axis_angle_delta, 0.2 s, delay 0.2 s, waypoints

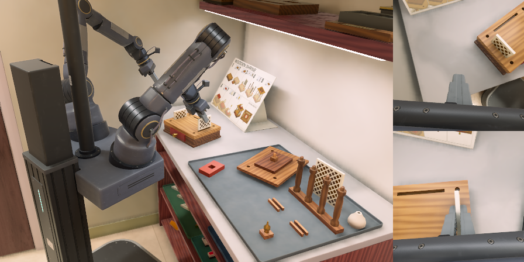R 492 -99 108, 52 -7 -85, -11 -99 1, 6. L 528 246 187, 36 -36 -86, -76 -65 -4, 0. Base. Camera -566 -1025 707, 67 61 -42, 68 -73 1

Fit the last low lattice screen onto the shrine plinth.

right position: -0.1 0.0 -1.2; rotation: -0.11 -0.67 -0.74 0.1; gripper: 0.0
left position: 0.0 0.0 0.0; rotation: -0.76 0.11 -0.64 0.4
base: 0.0 0.0 0.0
